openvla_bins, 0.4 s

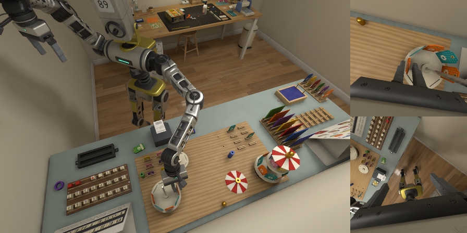R -485 -244 619, 2 58 82, -90 -35 27, 110. L 11 343 749, 15 85 51, -95 27 -16, 20. Base. Camera 921, -2 -58 -82

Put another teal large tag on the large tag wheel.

128 128 128 128 128 128 255 128 117 113 128 128 128 46 128 128 128
